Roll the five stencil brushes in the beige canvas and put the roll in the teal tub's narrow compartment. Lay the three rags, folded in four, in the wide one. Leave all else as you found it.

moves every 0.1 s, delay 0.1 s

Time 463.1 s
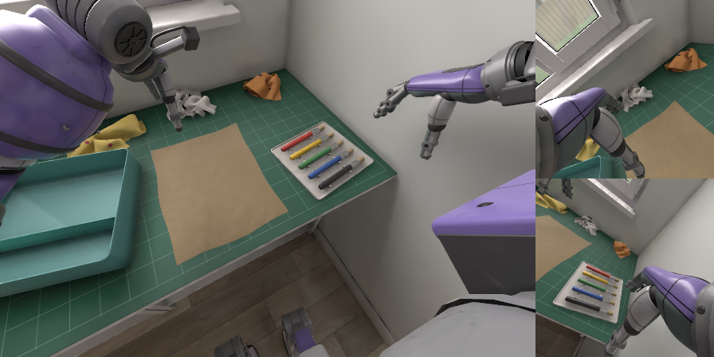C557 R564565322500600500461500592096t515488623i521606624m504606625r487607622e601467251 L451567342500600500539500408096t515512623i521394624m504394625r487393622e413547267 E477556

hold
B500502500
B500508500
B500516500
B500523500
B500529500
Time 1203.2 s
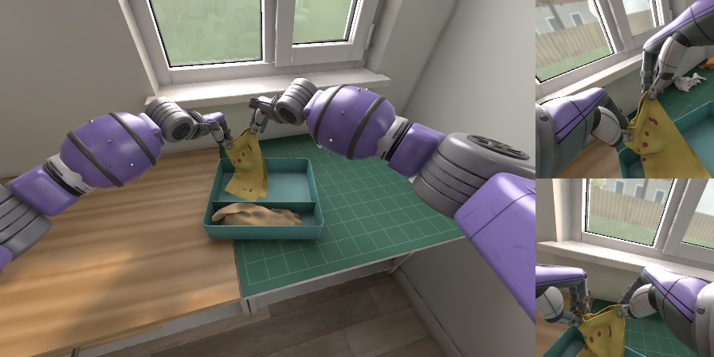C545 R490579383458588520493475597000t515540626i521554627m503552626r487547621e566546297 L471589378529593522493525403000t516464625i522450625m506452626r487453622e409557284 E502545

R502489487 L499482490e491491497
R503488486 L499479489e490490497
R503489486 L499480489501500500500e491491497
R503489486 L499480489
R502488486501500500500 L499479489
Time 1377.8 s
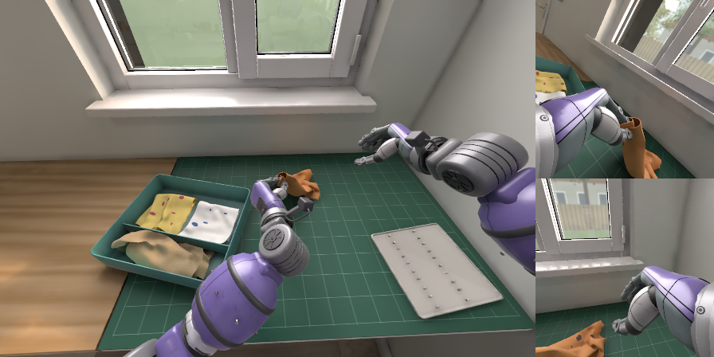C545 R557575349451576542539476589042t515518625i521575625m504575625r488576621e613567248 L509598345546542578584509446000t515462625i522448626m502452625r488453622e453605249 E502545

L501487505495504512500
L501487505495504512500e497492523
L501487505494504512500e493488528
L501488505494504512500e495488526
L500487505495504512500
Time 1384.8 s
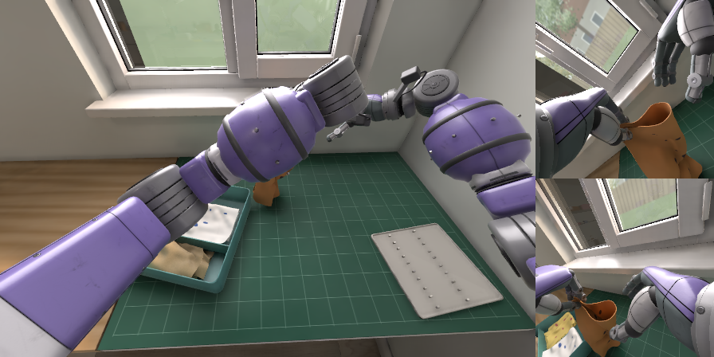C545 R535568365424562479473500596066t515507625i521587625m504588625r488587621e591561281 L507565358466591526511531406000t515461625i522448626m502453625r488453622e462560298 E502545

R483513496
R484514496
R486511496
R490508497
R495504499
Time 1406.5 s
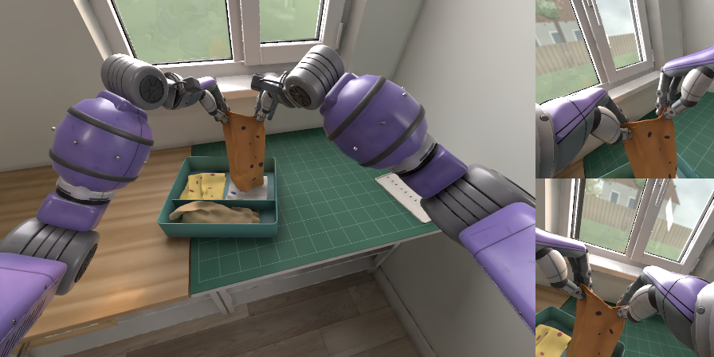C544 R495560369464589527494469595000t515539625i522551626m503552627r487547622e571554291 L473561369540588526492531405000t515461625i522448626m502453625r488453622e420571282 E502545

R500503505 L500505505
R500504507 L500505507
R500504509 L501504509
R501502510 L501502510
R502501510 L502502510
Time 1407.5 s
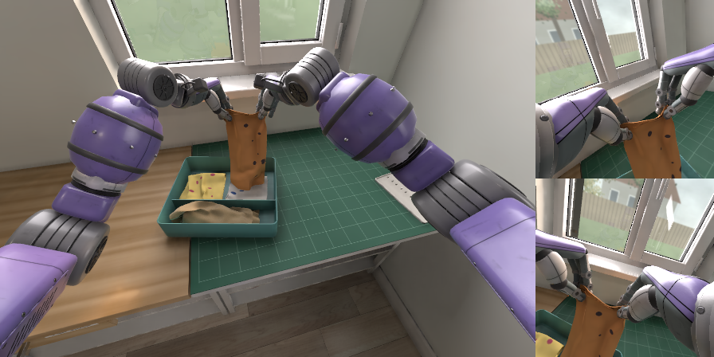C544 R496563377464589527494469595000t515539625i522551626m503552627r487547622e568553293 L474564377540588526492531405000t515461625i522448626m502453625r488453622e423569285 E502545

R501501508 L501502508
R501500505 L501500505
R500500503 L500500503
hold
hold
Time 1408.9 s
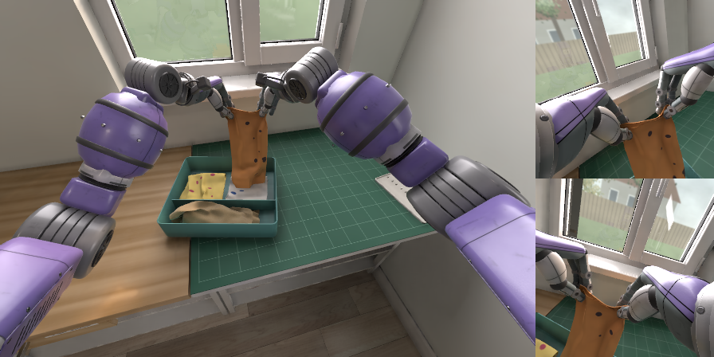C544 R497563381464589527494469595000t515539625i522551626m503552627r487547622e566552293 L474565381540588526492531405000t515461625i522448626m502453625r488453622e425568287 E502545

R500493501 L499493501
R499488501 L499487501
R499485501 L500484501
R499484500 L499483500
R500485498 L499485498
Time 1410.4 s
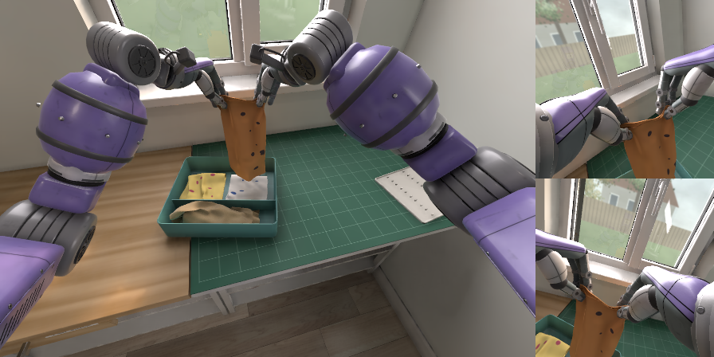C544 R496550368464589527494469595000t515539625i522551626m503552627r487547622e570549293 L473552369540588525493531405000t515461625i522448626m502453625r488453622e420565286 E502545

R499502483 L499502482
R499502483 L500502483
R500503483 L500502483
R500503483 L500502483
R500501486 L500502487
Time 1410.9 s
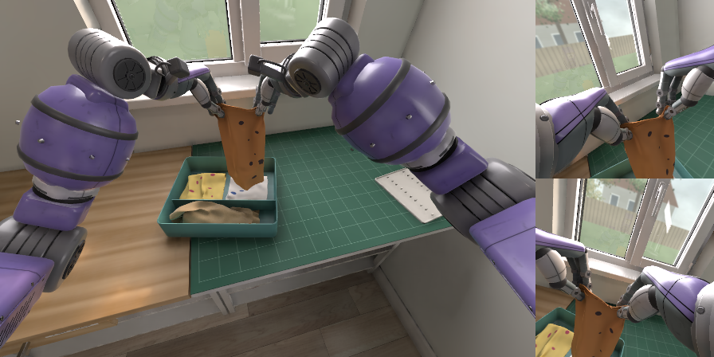C544 R495552359464589527494469595000t515539625i522551626m503552627r487547622e573552291 L473553359540588526493531405000t515461625i522448626m502453625r488453622e416569282 E502545

R500501490 L500502490
R500501495
hold
hold
L500500500
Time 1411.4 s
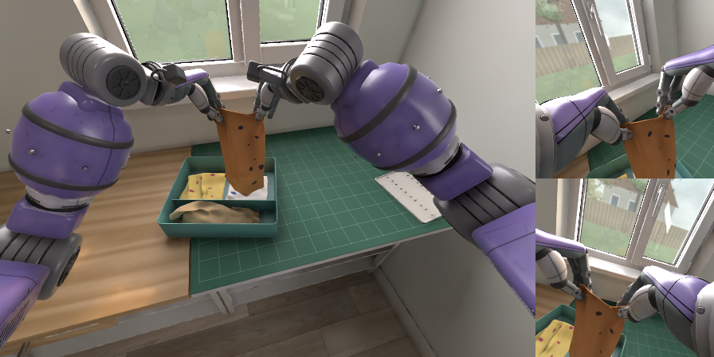C544 R495552356464589527494469595000t515539625i522551626m503552627r487547622e575553290 L473553356540588525492531405000t515461625i522448626m502453625r488453622e415570280 E502545

hold
hold
hold
hold
hold
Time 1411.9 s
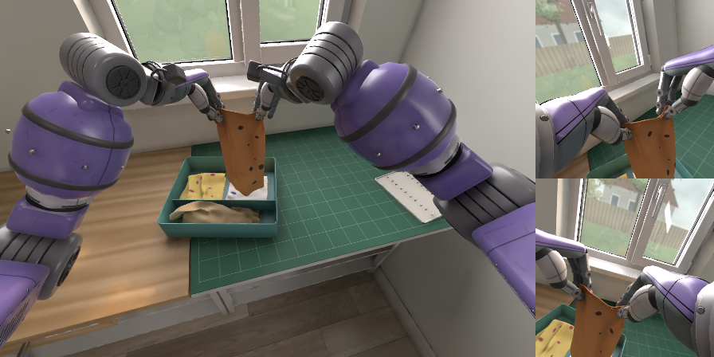C544 R495552356464589527494469595000t515539625i522551626m503552627r487547622e575553290 L473553356540588525492531405000t515461625i522448626m502453625r488453622e415570280 E502545

hold
hold
hold
hold
R500502499 L500501498
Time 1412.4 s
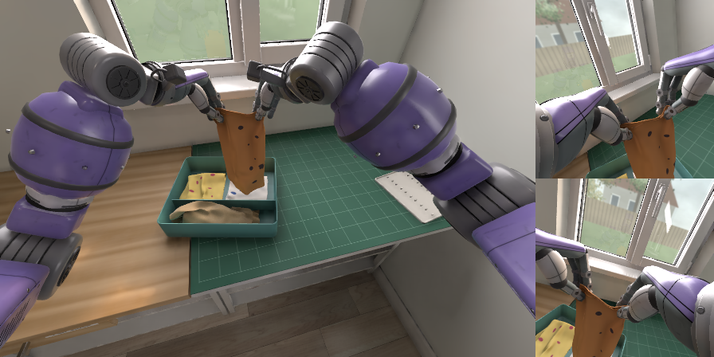C544 R495552356464589527494469595000t515539625i522551626m503552627r487547622e575553290 L473553356540588525492531405000t515461625i522448626m502453625r488453622e415570280 E502545

R500504497e503499499 L500503497
R500506494 L500506494
R500507492 L500507492
R500507491 L500507491
R500505490 L500506490
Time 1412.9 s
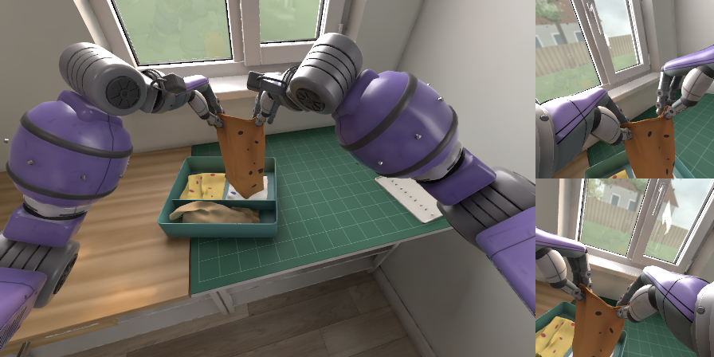C544 R495555353464589527494469595000t515539625i522551626m503552627r487547622e576554290 L473556353540588525492531405000t515461625i522448626m502453625r488453622e414572278 E502545

R500503489 L500503489
R500502488 L500502488
R500501488 L500501488
R500501488 L500501488
R499501490 L500501490
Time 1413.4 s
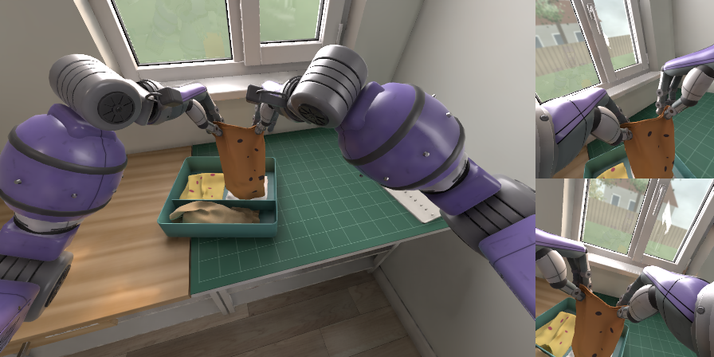C544 R495556347464589527494469595000t515539625i522551626m503552627r487547622e578556288 L473557347540588525492531405000t515461625i522448626m502453625r488453622e412574275 E502545

R500501493 L500501493
hold
hold
hold
hold
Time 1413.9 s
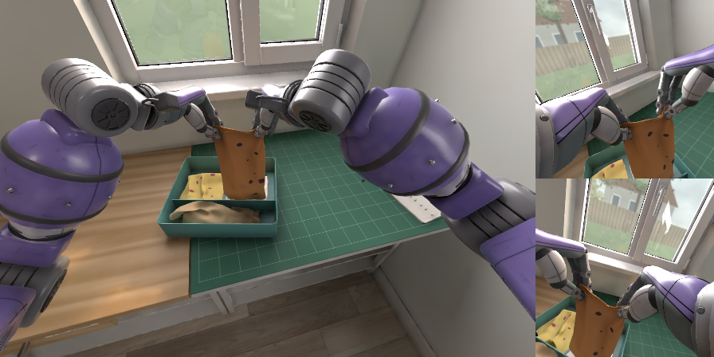C544 R495556345464589527494469595000t515539625i522551626m503552627r487547622e578557287 L473557345540588525492531405000t515461625i522448626m502453625r488453622e411575273 E502545

hold
hold
hold
hold
hold
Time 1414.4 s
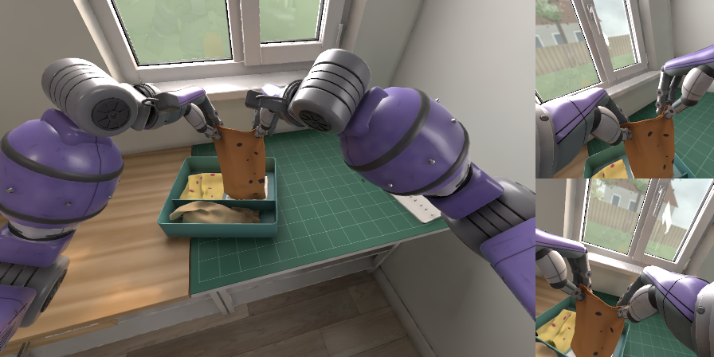C544 R495556345464589527494469595000t515539625i522551626m503552627r487547622e578557287 L473557345540588525492531405000t515461625i522448626m502453625r488453622e411575273 E502545

hold
hold
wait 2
R500502500 L500502500
R500504500 L500504500
R500507501 L500508501
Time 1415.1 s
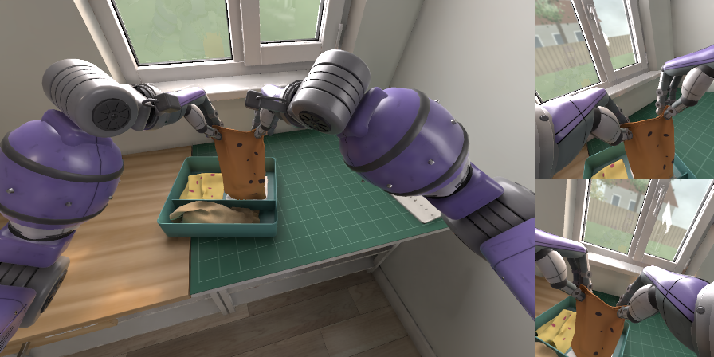C544 R495557345464589527494469595000t515539625i522551626m503552627r487547622e578557287 L473558345540588525492531405000t515461625i522448626m502453625r488453622e411575273 E502545

R500508502 L499509501
R500509503 L499510503
R500507505 L500508505
R500505508 L501505508
R500504510 L500503510
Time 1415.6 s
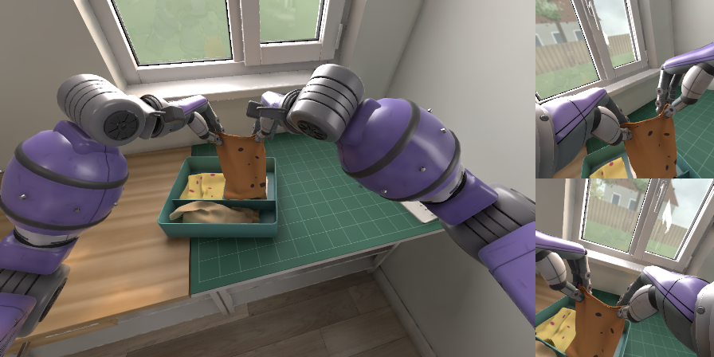C544 R495560347464589527494469595000t515539625i522551626m503552627r487547622e578559286 L473562347540588525492530405000t515461625i522448626m502453625r488453622e411577271 E502545

R500503511 L500502511
R500503510 L500503511
R500502510 L500503511
R500502511 L500503511
R500502511e499496503 L500502511
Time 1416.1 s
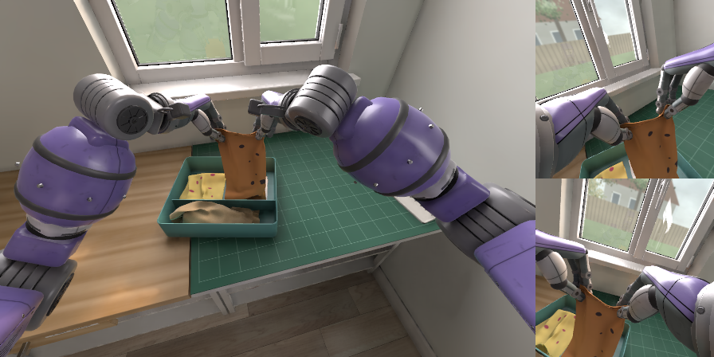C544 R495562352464589527494469595000t515539625i522551626m503552627r487547622e577559287 L473564352540588525492530405000t515461625i522448626m502453625r488453622e412576273 E502545

R501503511 L500502511
R501502511 L501502510
R501501511 L501502510
R501502511 L501502511
R501502511 L500502511
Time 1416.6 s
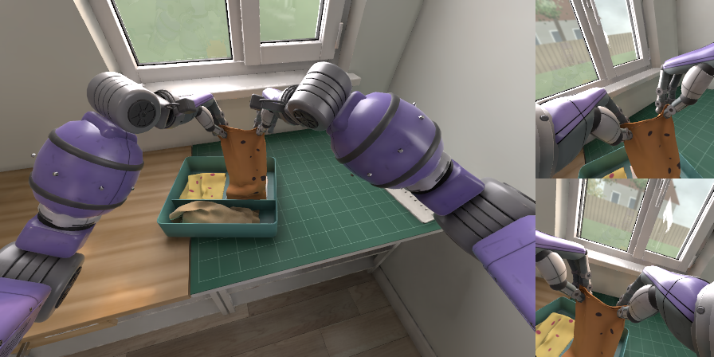C544 R496563358464589527494469595000t515539625i522551626m503552627r487547622e576557288 L473565358540588525492530405000t515461625i522448626m502453625r488453622e414576275 E502545

R501502511 L501502511
R500502510 L501502510
R500502508 L501502508
R500501506 L500501506
hold
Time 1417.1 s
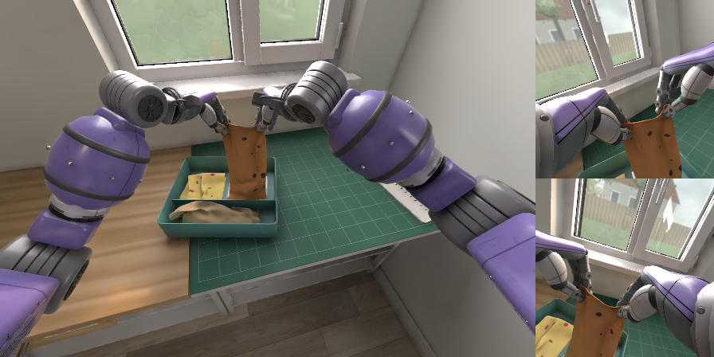C544 R496564363464589527494469595000t515539625i522551626m503552627r487547622e574557289 L474566363540588525492530405000t515461625i522448626m502453625r488453622e417575278 E502545

hold
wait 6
R500502502 L500502502
R500505503 L500505503
R500508505499500500500 L500508504
R500510506 L500509505
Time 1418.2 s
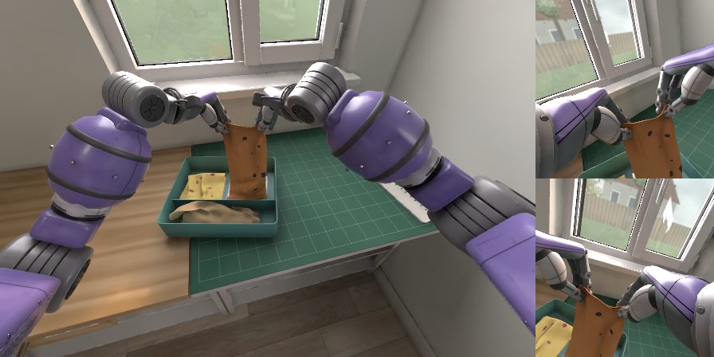C544 R496565364464589527494469595000t515539625i522551626m503552627r487547622e574557289 L474567364540588525492531405000t515461625i522448626m502453625r488453622e417575278 E502545

R500510506 L500509506499500500500
R500511507499500500500 L500510506
R500510507 L500510506
R500510507 L500510507
R500510507500501499500 L500509507
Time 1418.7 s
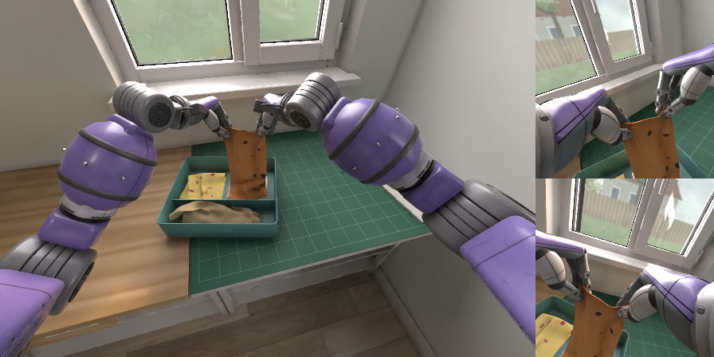C544 R496570367464590525494471595000t515539625i522551626m503552627r487547622e573559289 L473572367540588524492530405000t515461625i522448626m502453625r488453622e418576277 E502545

R500511508 L500510507499500501500
R500511508499500499500 L500510507
R500510508499500499500 L500509508
R500509508 L500509508
R500510508500501499500 L500509507499500500500
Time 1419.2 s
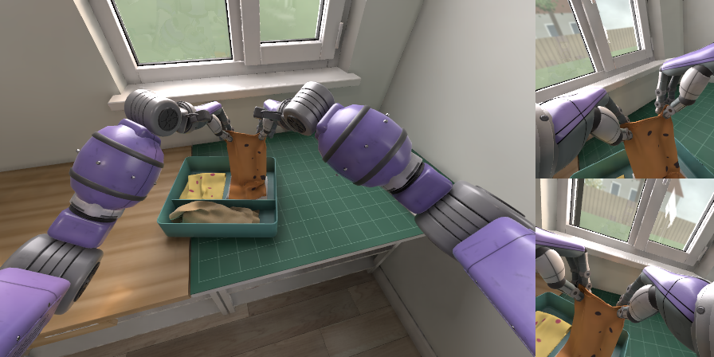C544 R496576371465591525494472596000t515539625i522551626m503552627r487547622e570560289 L474577371539589523492529404000t515461625i522448626m502453625r488453622e420576278 E502545

R500510508500501498500e496497502 L500509507
R500510508 L500509507
R500509508499500499500 L500510508
R500510508 L500510508499500500500
R500509508499500499500 L500510508
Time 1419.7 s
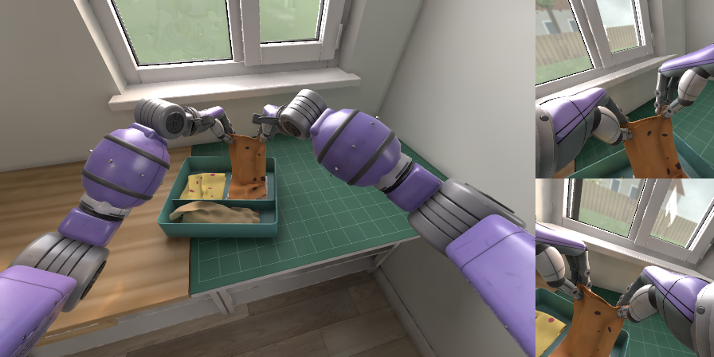C544 R496581375468591524494472596000t515539625i522551626m503552627r487547622e568560290 L474582375539589522492528404000t515461625i522448626m502453625r488453622e422577279 E502545

R500510508499500499500 L500510508498500500500
R500509508499501499500 L500510508
R500509508499501499500 L500509508499500500500
R500507507499500499500 L500507507499500500500
R500506505 L500505505
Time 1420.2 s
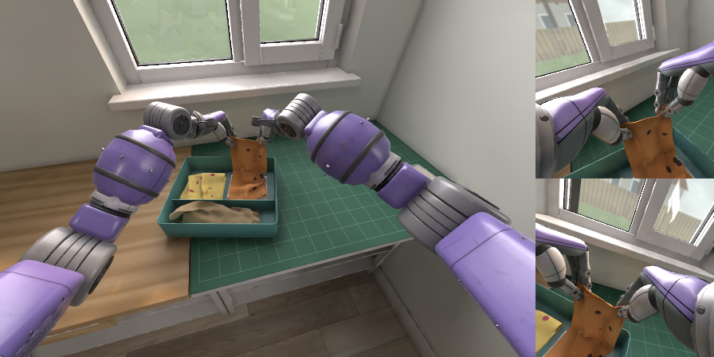C544 R496586379469592522495475597000t515539625i522551626m503552627r487547622e564560291 L474587379539590520492525404000t515461625i522448626m502453625r488453622e424576281 E502545

R500503503499500500500
L500501500
hold
hold
R501501501 L500501501
R501502502 L500502502499500500500
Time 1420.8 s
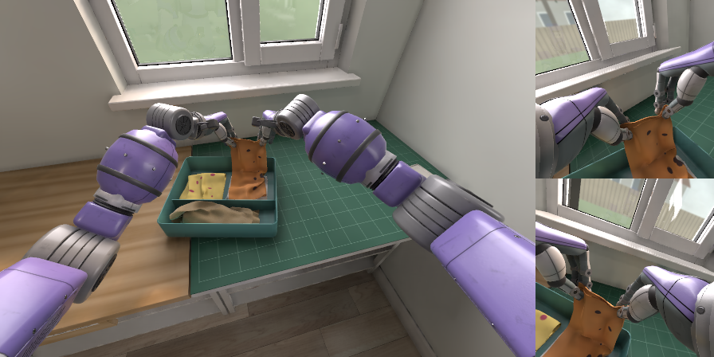C544 R496588381469593521494476597000t515539625i522551626m503552627r487547622e563559291 L474588380539590519492524403000t515461625i522448626m502453625r488453622e425576282 E502545

R500503504499500499500 L500503504
R500504505 L500504505499500500500
R500504505499501499500 L500504505499500500500
R500503503 L500503504
R499501501500500499500
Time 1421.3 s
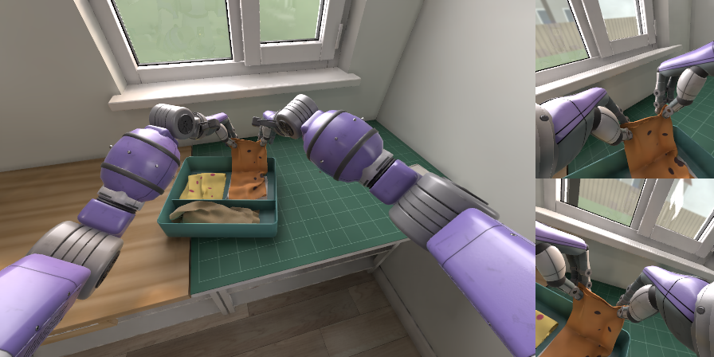C544 R496589383470593520494477597000t515539625i522551626m503552627r487547622e561559292 L474590382539590518492523403000t515461625i522448626m502453625r488453622e427575283 E502545

hold
R500500500
hold
hold
R500501498 L499501498
R500503496 L499503495499500500500
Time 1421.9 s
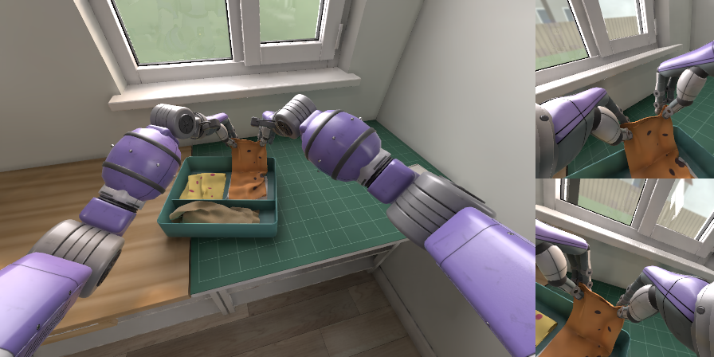C544 R496590383471594520494477597000t515539625i522551626m503552627r487547622e560559292 L474590382539590518492523403000t515461625i522448626m502453625r488453622e427575283 E502545

R500505492 L500505492
R500507490499500499500 L500506491
R500507489 L500507490499500499500
R500507490499501499500 L500506489
R500507490 L500507489
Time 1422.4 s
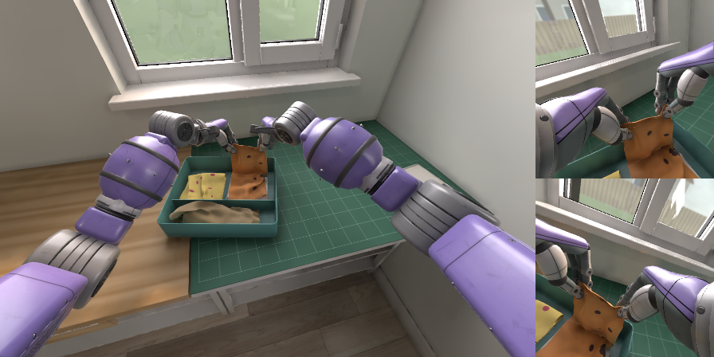C544 R496593379472594519494478597000t515539625i522551626m503552627r487547622e562561291 L474593378540590517492521403000t515461625i522448626m502453625r488453622e425577280 E502545

R500507489499500499500 L499507490499501499500
R500507489 L500507490
R500507490499500499500 L500507490499500500500
R500507490 L500507490
R500507490499500500500 L500507490499500500500
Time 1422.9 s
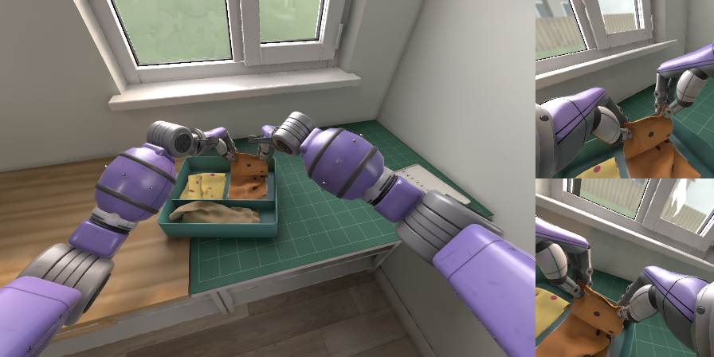C544 R496596373474595518494479598000t515539625i522551626m503552627r487547622e565564289 L474597372540590516492520402000t515461625i522448626m502453625r488453622e423580276 E502545

R500508490498500500500 L500507490498500500500
R500507490e505502498 L500508490
R500507490499500499500 L500507490
R500507490499500499500 L499508490499500500500
R500508490 L499507491
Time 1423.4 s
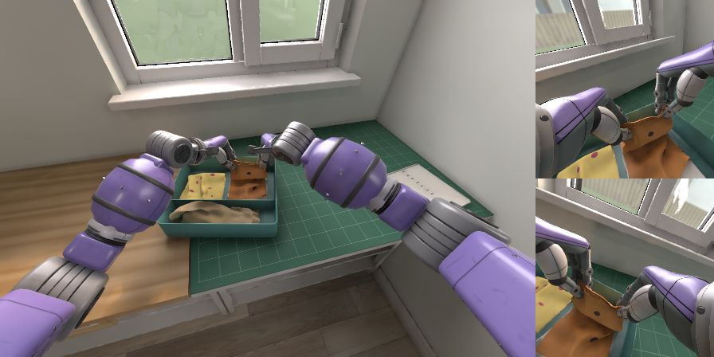C544 R496600368474595516494481598000t515539625i522551626m503552627r487547622e567567287 L474601367540590514492519402000t515461625i522448626m502453625r488453622e421583272 E502545

R500507490499500499500 L500507491498500500500
R500508490 L500507491
R499508490498500499500 L500508491
R500508490 L500509491499501500500
R500508491 L500508491498501500500
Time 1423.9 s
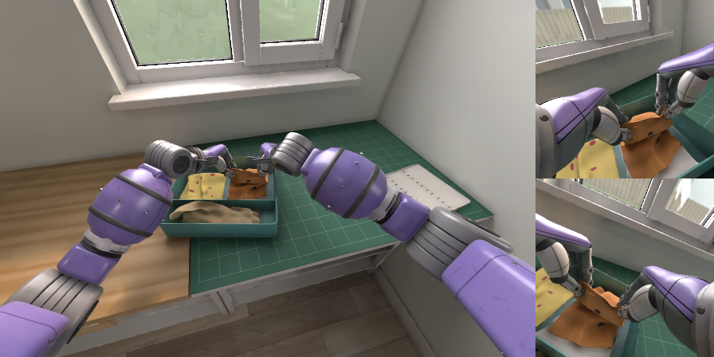C544 R496604362476596514494484599000t515540625i522551626m503552627r487547622e568569285 L474605362540591512492517402000t515461625i522448626m502453625r488453622e420586268 E502545

R500508491499500499500 L500508491
R500508491 L500508491499500500500
R500506492 L499506493499500500500
R500505494499500500500 L500505495
R500502498 L500502498
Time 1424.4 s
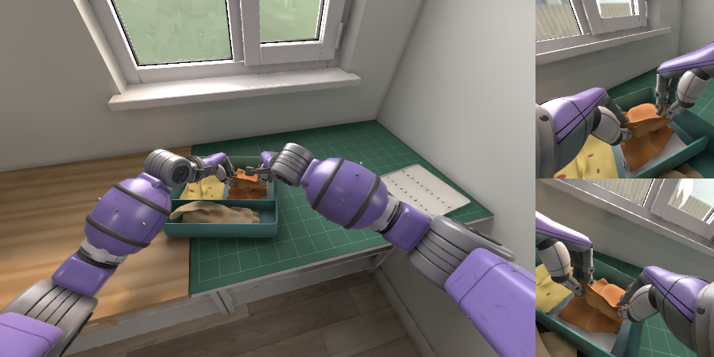C544 R496608358476596513494485599000t515540625i522551626m503552627r487547622e570572282 L473608358540591510492514401000t515461625i522448626m502453625r488453622e419587265 E502545

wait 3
R500500500
R500501499 L500501499
R500503497 L500502497500500501500
R500505495500501499500 L500504495
R500506494 L500506494
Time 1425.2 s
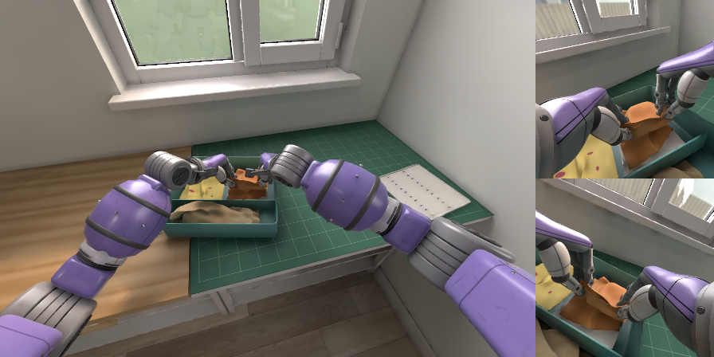C544 R496609357476596513494486599000t515540625i522551626m503552627r487547622e570573282 L474609357540591510492514401000t515461625i522448626m502453625r488453622e418588264 E502545

R499507494500500499500 L500506494500500501500
R500507495 L500505494
R500506495500500499500 L500505495
R500504496 L500504497e497499498
R500502498
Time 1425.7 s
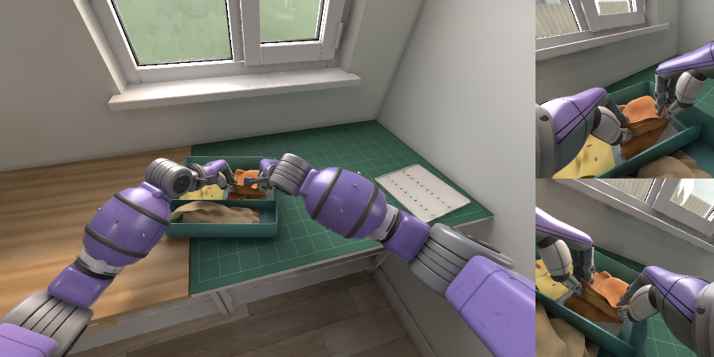C544 R496612354478597513494486599000t515540625i522551626m503552627r487547622e570575280 L474612354539592510492514401000t515461625i522448626m502453625r488453622e418589261 E502545

L500500499
hold
hold
hold
R500500500499500500500 L500500501499499500500t505466483
Rt501511496i498495498m501499498r500505500 L500499501t503477490i498513494m502502497r500496500
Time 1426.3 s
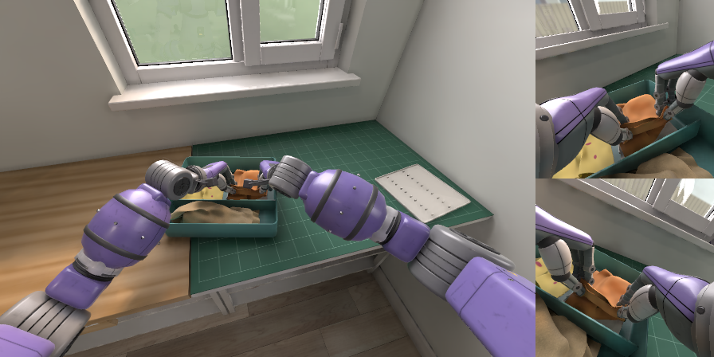C544 R496612354478597513494486599000t515540625i522551626m503552627r487547622e570575280 L474613354539592510492514401000t515461625i522448626m502453625r488453622e417589261 E502545

R500499500499500500500t501497498i499510501m501509499r500510500 L500499500499500501500t501497497i499497499m501490500r499487500
R500499500499500500500t500488500i499514500m501510498r500521502 Lt500511500i500487499m501483500r499485501
Rt501486500i500515499m501512499r500515500 L500499500499500500500t500514500i500488498m501484500r500485500
R500499501499500500500t500490501i500509499m500508500 Lt500514501i500487499m501489500
Ri500503499m500504500 L500499500499500500500t500505500i500495500m501496500
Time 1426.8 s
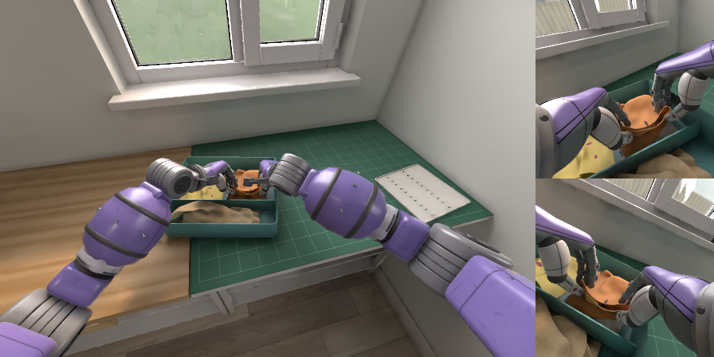C544 R496612354478597511494487599018t515531624i521564626m504563625r487565623e570574280 L474612354538592508492512401015t515468624i521438625m503437625r487438622e417589262 E502545

R500499500499500500500 Li500499501
Ri500499500 L500499500499500500500
R500499500499500500500 L500499501499500500500
hold
L500500500
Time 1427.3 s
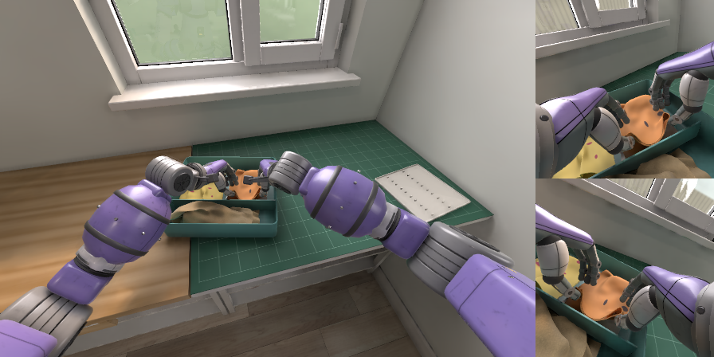C544 R496612354478597509494489599025t515527625i521566625m504566625r487567622e570574281 L473612354538592507492511401025t515473624i521433625m504433625r487433622e417588262 E502545

hold
hold
R500498498499500500500 L499498498499500500500
R501496495498500499500e503495502 L499497495498500500500
R502493492498500499500e506495502 L498494492498500500500
R503492490498500500500 L497492490498500500500
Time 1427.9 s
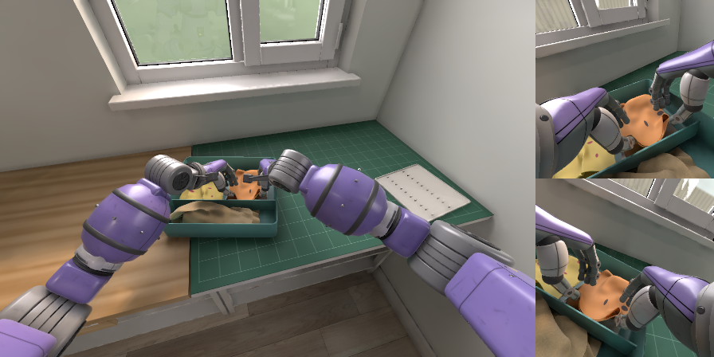C544 R496611353479597508494491599025t515527625i521566625m504567625r487567622e570573281 L473611353538592506492509401025t515473624i521434625m504433625r487433622e417588262 E502545

R504491490498500500500 L496490490498500500500
R504490491 L496489491
R505490491 L495491492
R506491491500500501500 L493492493500501499500
R509492492501499502500 L491492495501501497500
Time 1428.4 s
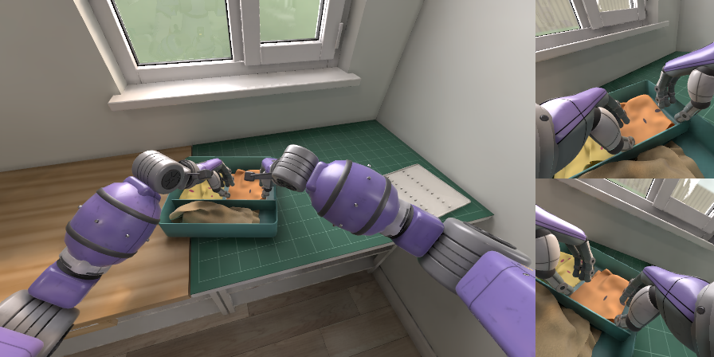C544 R498606348479598506494493600025t515527625i521566625m504567625r487567622e574572281 L471606348538592504492507401025t515473624i521434625m504433625r487433622e413587261 E502545

R510493492502499503500 L489493497501502495500
R512493493503499503500 L487494499501502494500
R512493494503499503500 L486495500501502494500
R512494495502499503500 L486495500502502495500
R513494494502499503500 L486494500502502495500
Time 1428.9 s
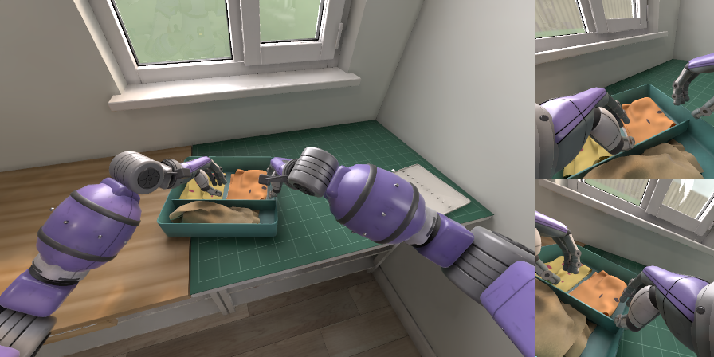C544 R503602344475596509493488599025t515527625i521566625m504567625r487567622e581572277 L466603346546589504490510401025t515473624i521434625m504433625r487433622e408585257 E502545

R513494494502499503500 L486495500501502494500
R513493494502499503500 L486495500501502494500
R512494494502499503500e517495490 L486495500502501494500
R513494493503499503500 L486494499502501494500
R513494493503499503500 L486495499501502494500
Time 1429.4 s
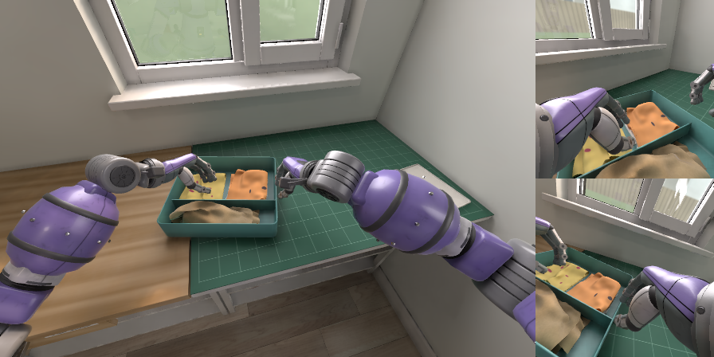C544 R509599341469594513492484598025t515527625i521566625m504567625r487567622e590571271 L459600347555584505488514402025t515473624i521434625m504433625r487433622e403583253 E502545

R513494494502499503500 L486495500501502494500
R512494494502499503500 L486495500501502494500
R513494494502499502500 L486495500502502495500
R512493494503499503500 L486494500502502495500
R512494494503499503500 L487495500501502495500
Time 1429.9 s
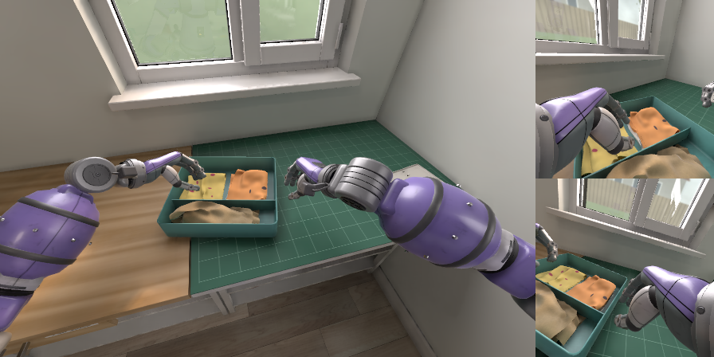C544 R516595338464592516491479597025t515527625i521566625m504567625r487567622e598569265 L452597346563577505486518403025t515473624i521434625m504433625r487433622e400582250 E502545

R510496495 L489496500501501495500
R507496497501499502500 L493497500501501496500
R504498498 L496499500
hold
L500500500
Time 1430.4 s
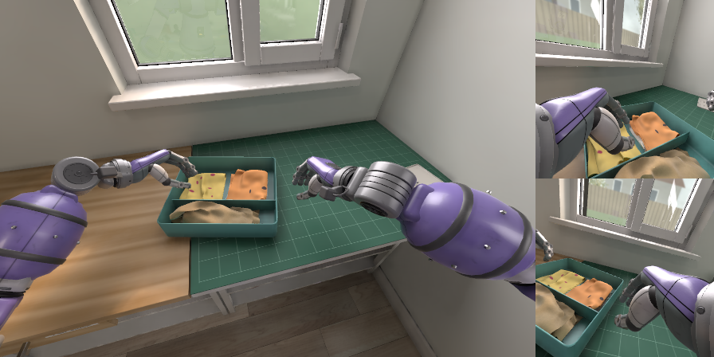C544 R520593336460590519491476597025t515527625i521566625m504567625r487567622e603567260 L447594346569572505485521403025t515473624i521434625m504433625r487433622e399582249 E502545

hold
Rt500498499i500503500m500503500r500503500 L500499499t500503500i500496500m500496500r500496500
R501499498t500492499i500509500m500508500r500509500 L498498495501499501500t500509500i500491500m500491500r500490500
R504497496501501499500t500487500i500514500m500513500r500512500 L496496490501498503500t500514500i500486500m500486500r500486500
R507494493t500483500i500516500m500516500r501513500 L494492484502497504500t500517500i500483500m500484500r500484500
R508491490502501499500t500482500i500517500m500517500r500515500 L492489479503496505500t500518500i500483500m500483500r500485500
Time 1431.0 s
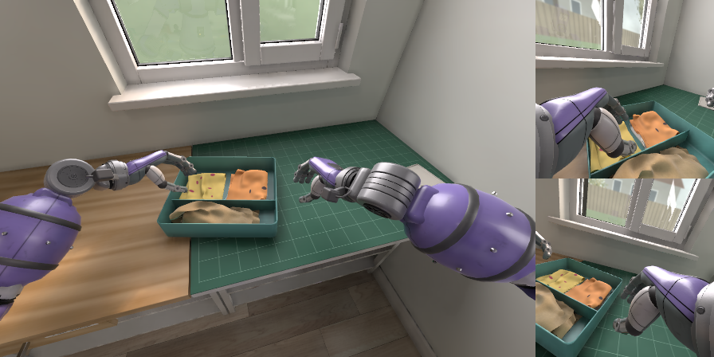C544 R521592334461590520491475596045t515517624i521577625m504577625r487577622e604567259 L446593344567574507486521403046t515484624i521422626m504422625r487421622e398581247 E502545

R509490489502501499500t500485500i500514500m500515500r500516500 L491488475504496505500t500514500i500487500m500486500r500486500e482489472
R509491489502501499500i500509500 L491488475504496505500
R510492489502501499500 L491488475503496505500i500497500
R510491489502501499500 L491488476503496506500
R509491489502501499500 L491489476503497506500
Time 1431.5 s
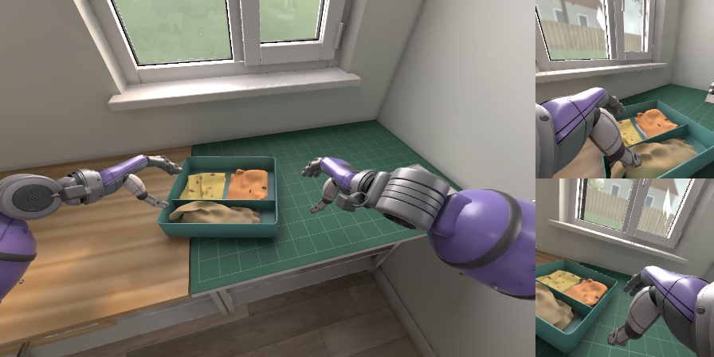C544 R526587329463590524493472596079t515500624i521594625m504594625r487594622e609564254 L441587331558579517492527404079t515500624i521406626m504406625r487405622e390576232 E502545

R509491489 L491489476503497506500
R509492489501501499500 L491489476503496505500
R509491489502501499500 L491488476503496505500
R509491489502501499500e510487490 L491488475503496506500
R509491489502501499500 L491489475503496506500
